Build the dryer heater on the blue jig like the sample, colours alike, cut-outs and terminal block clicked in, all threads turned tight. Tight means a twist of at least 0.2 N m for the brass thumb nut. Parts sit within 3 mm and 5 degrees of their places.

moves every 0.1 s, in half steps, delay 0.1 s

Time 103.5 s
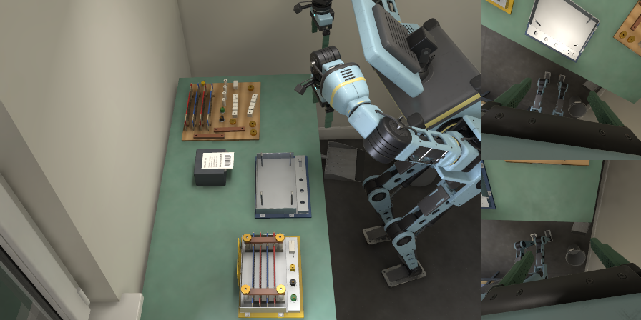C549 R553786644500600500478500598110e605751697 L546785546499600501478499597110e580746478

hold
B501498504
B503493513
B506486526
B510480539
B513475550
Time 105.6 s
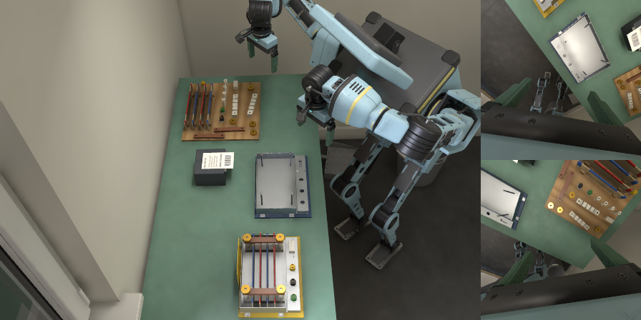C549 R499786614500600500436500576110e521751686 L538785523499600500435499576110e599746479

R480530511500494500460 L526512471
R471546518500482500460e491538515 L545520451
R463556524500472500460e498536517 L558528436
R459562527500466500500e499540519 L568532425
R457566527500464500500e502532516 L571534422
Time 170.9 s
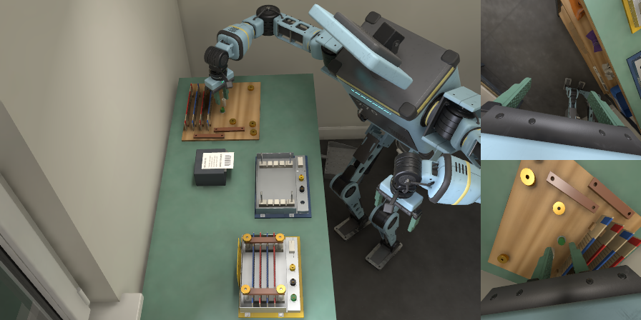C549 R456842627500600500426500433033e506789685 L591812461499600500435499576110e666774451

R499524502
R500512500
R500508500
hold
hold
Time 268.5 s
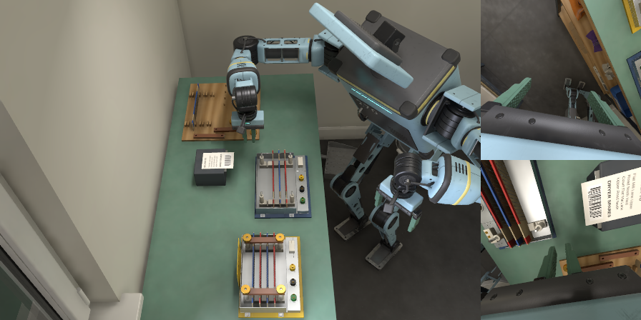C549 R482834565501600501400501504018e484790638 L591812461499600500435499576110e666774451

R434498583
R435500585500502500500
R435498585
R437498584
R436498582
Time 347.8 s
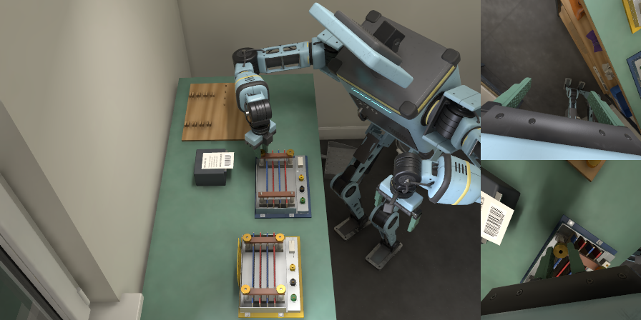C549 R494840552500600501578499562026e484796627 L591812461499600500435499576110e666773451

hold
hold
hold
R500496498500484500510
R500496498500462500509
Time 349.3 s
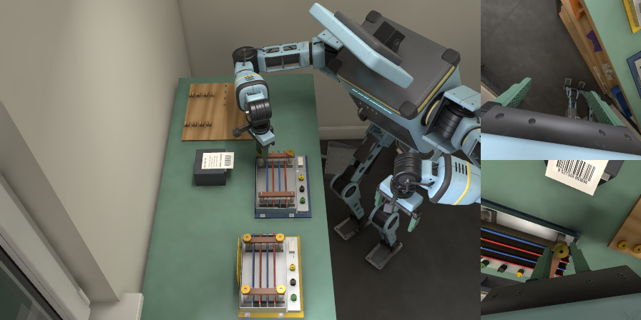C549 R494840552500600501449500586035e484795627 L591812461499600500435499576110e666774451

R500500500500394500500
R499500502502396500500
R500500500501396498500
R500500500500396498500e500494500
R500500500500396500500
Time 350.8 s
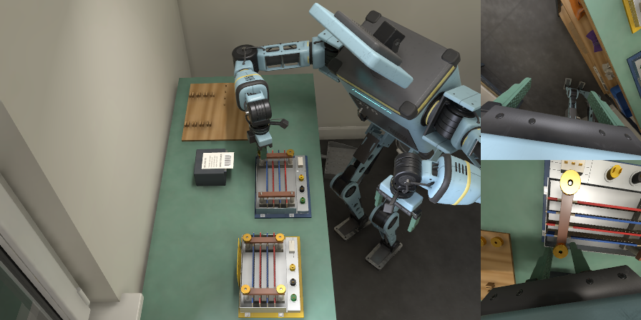C549 R494840552500600501540500408035e484793628 L591812461499600500435499576110e666774451

R498500500500396500500
R500500502502394500500e500494500
R500502502502400500500
R500500500500422498500
R500500500500452498465
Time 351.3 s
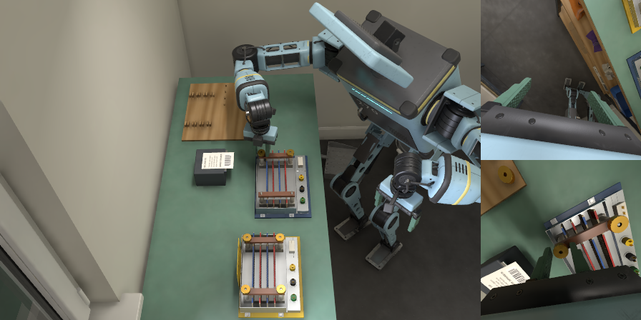C549 R494841553500600501598500478035e484793628 L591812461499600500435499576110e666773451

R500500500500490500500
R500500500500526500500
R500500500500564500500
R500500500500592502500e500496498
R500500500500604502500
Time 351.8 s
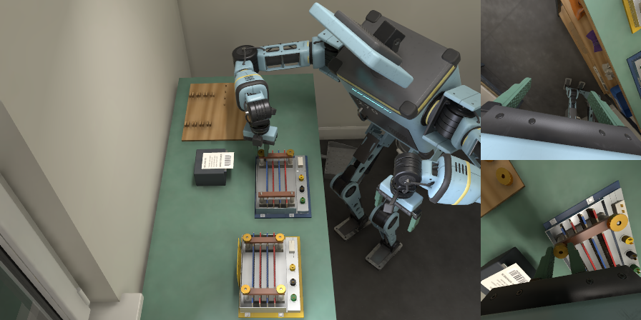C549 R494840553501600501592500460026e484793628 L591812461499600500435499576110e666773451

R500500500500608502500
R500500500500608502500
R500500500500606502500e500498500
R500498500500606502500
R500498500500608502500
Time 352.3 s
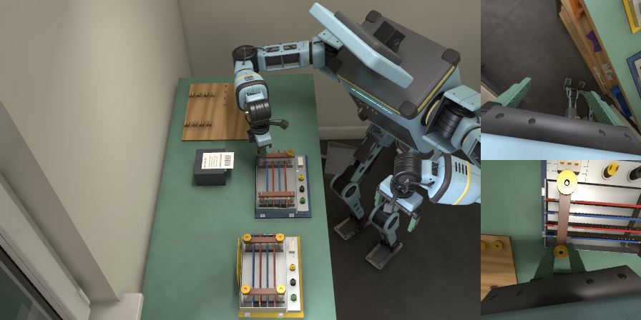C549 R494840553501600500517500401026e484794628 L591812461499600500435499576110e666774451

R500498500500608502500e500498498
R500498500500608502500
R500498500500606502500
R500498500500606502500
R500498500500608502500e500494498
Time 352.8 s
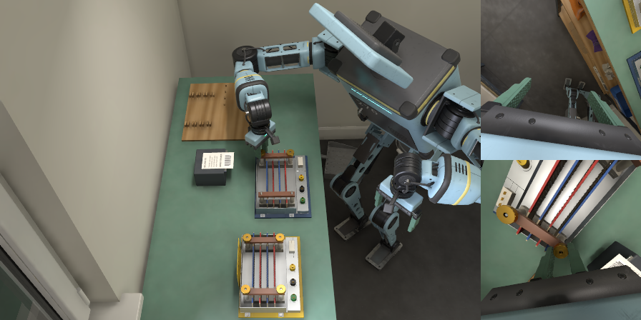C549 R494841553501600501426501433026e484794628 L591812461499600500435499576110e666774451

R500498500500608500500
R500498500498608500500
R500496500499606502500
R500496500500606502500
R500496500500608502500e500496500
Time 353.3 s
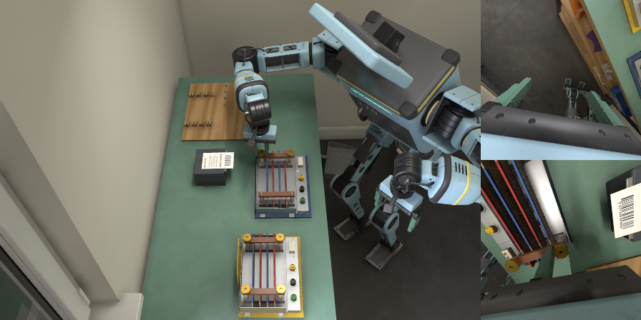C549 R494841553501600501403501525026e484795628 L591812461499600500435499576110e666774451

R500496500500608502500
R500496500500608502500
R500496500500606502500
R500496500500606502500e500496498
R500496500500608502500
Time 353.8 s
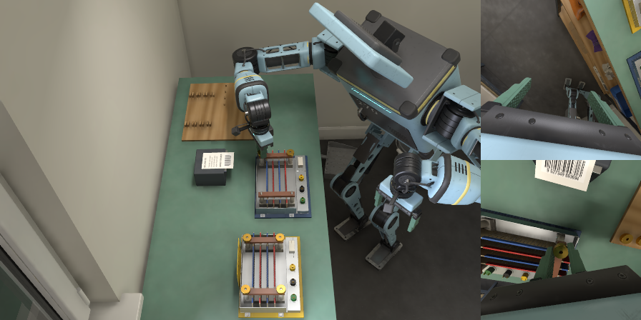C549 R494841553501600501469500595026e484795628 L591812461499600500435499576110e666773451

R500496500500608502500
R500496500500608502500
R500496500500610502500e500496498
R500496500500612502500
R500496500500604502500
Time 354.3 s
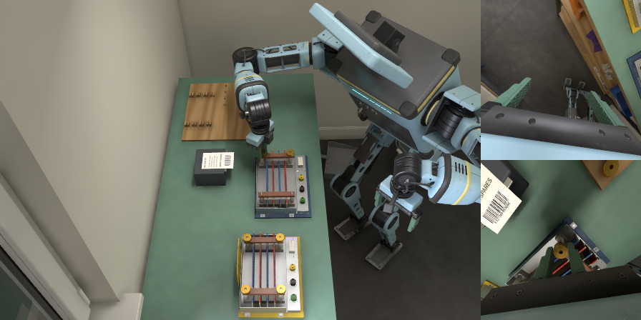C549 R494841553501600501564499577026e484796628 L591812461499600500435499576110e666774451

R500496500500566502500
hold
R500496500500504500500
hold
R500496500500498500510
R500496500500484500508
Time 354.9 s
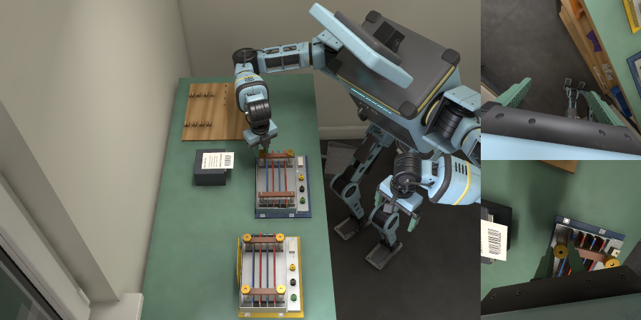C549 R494841553501600501589499546026e484796627 L591812461499600500435499576110e666774451

R500496500500464500500
R500500500500434500500e500490498
R500502500500408500500
R500502500500398500500
R500502502502396500500
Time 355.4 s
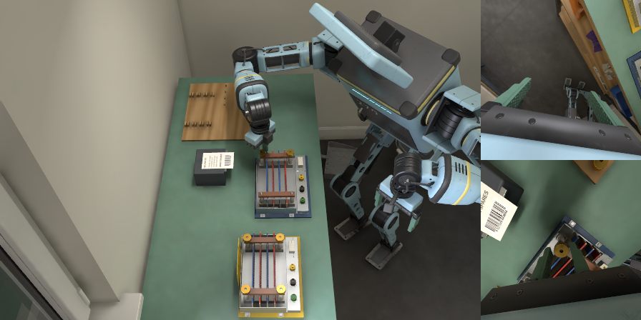C549 R494840552500600500559499581034e484795627 L591812461499600500435499576110e666774451

R500500500502396500500
R500500500500396498500e500494500
R500500500500396498500
R500500500500396500500
R500502500500394500500
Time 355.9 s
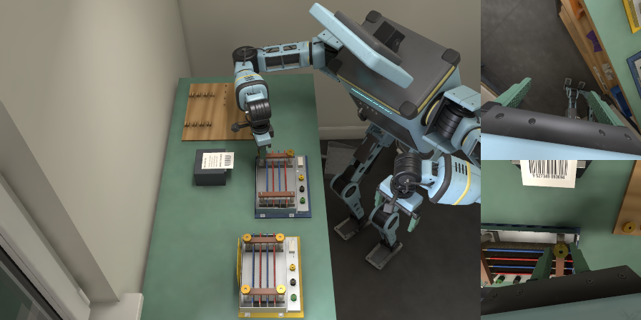C549 R494840553501600500467500594034e484795628 L591812461499600500435499576110e666774451

R500500500502394500500e500496498
R500500500502396500500
R500500500500396500500
R500500500500396500500e500498500
R500500500500396500500
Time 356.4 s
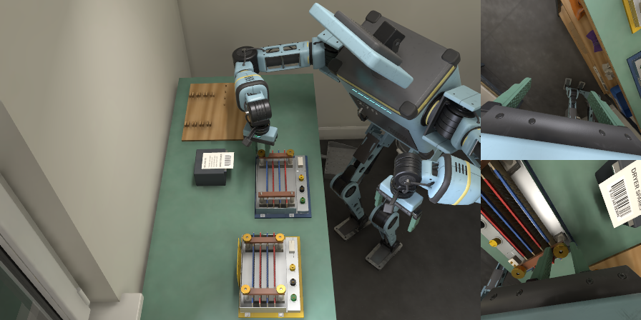C549 R494840552500600501403500526034e484795627 L591812461499600500435499576110e666774451

R500500500502396500500
R500502500501396498500e500492498
R500500500500396498500
R500500500500396500500
R500500500500396500500
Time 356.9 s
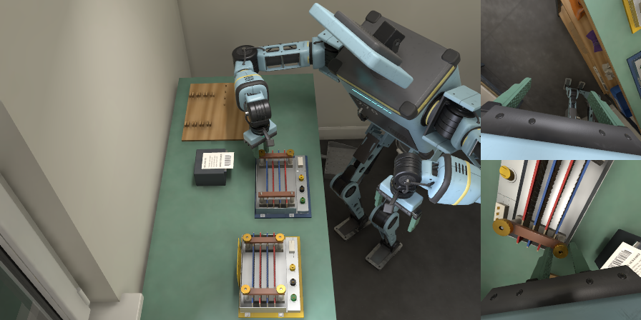C549 R494840552501600501424501435034e484793628 L591812461499600500435499576110e666774451

R500500500500394500500
R500500500500394500500e500496500
R500502500502396500500
R500500500502396500500
R500500500500396498500
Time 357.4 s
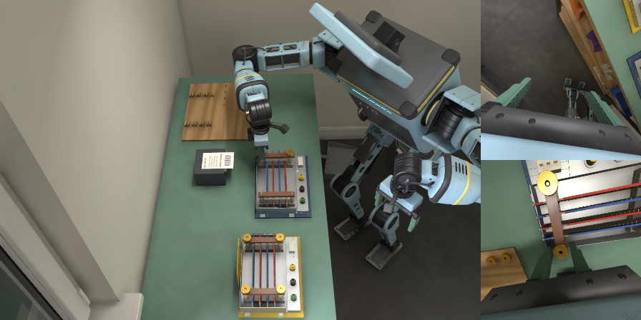C549 R494841553500600501512501401034e484793627 L591812461499600500435499576110e666774451

R500500500500396498500e500494500
R500502500500396500500
R500500500500396500500
R500500500500400498500
R498500500500422500500
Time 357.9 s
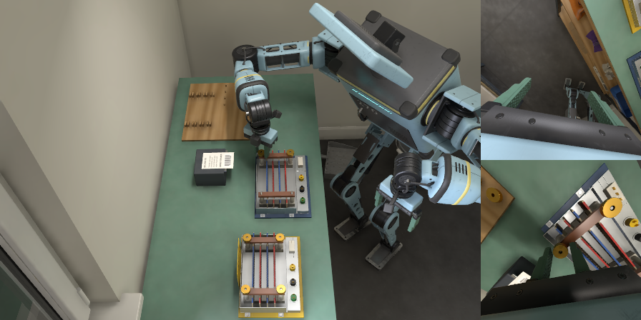C549 R494841552500600501589500453034e484793628 L591812461499600500435499576110e666774451

R498500500500450500466e500494500
R500500500500490500500
R500500500500526500500
R500500500500564500500
R500500500500594500500
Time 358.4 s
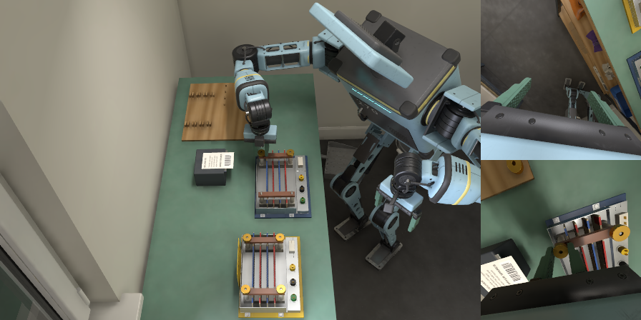C549 R494841552500600501598500482026e484793628 L592812461499600500435499576110e666774451

R500500500500606502500e500498498
R500500500500606502500
R500500500500606502500
R500498500500608502500e500498500
R500498500500608502500
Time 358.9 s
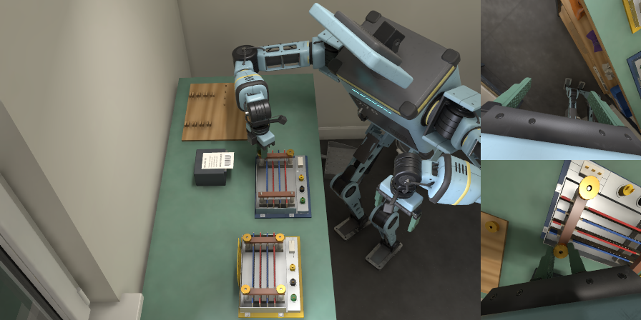C549 R494841553501600501544500410026e484794628 L591812461499600500435499576110e666774451

R500498500500608502500
R500498500500606502500
R500498500500606502500e500496498
R500498500500608502500
R500498500500608502500
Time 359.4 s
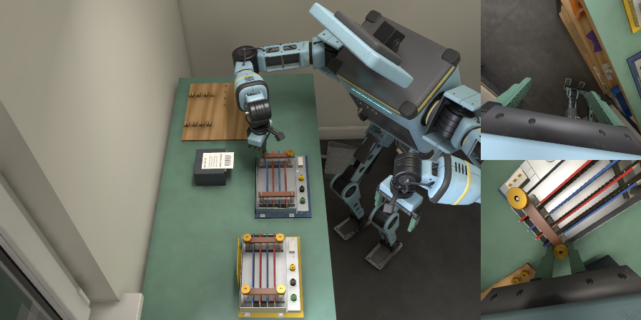C549 R494841553501600501449501414026e484794628 L591812461499600500435499576110e666774451

R500498500500606502500
R500498500499606502500e500498500
R500496500499608502500
R500496500499608502500
R500496500499608502500e500498500
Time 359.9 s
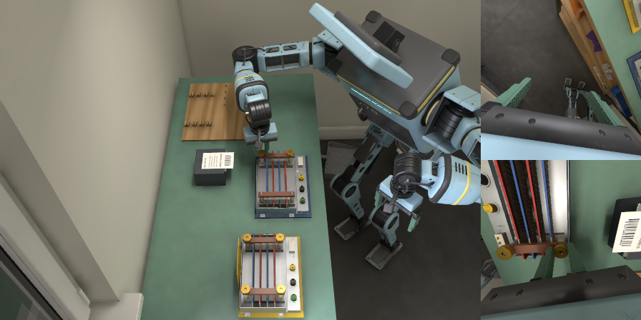C549 R494841553501600501400501496026e484794627 L591812461499600500435499576110e666774451

R500496498499608502500
R500496500500606502500
R500496500500606502500
R500496500500608502500e500496500
R500496500500608502500
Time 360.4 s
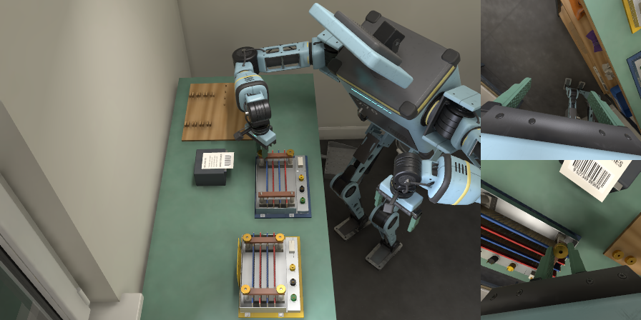C549 R494841553501600501443500582026e484795628 L591812461499600500435499576110e666774451

R500496500500606502500
R500496500500608502500
R500496500500610502500e500496498
R500496500500610502500
R500496500500610502500
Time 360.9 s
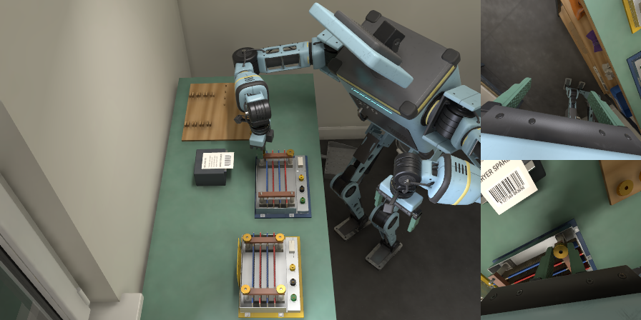C549 R494841553501600500539499592026e484796628 L591812461499600500435499576110e666774451

R500494500500604502500
R500494500500566502500
R500494500500524502500
hold
hold
